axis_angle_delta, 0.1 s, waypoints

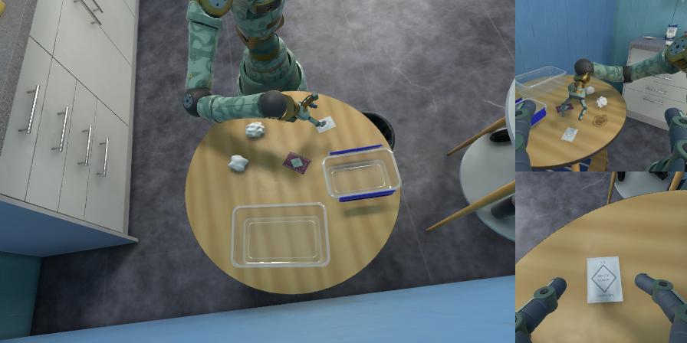R 425 -139 68, 25 65 -72, 93 -36 0, 46, tips 0 -29 96, 0 28 97. L 379 133 309, -15 -98 -12, -99 15 -1, 83, tips 0 50 96, 0 -49 97. Camera 738 -477 800, -38 13 -92, 65 75 -16

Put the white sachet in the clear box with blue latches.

right position: 0.6 1.5 -5.0; gripper: 4.7; thumb: 0.0 0.0 0.0; index: 0.0 0.0 0.0
left position: 0.0 0.0 0.0; rotation: -0.10 -0.99 0.12 0.1
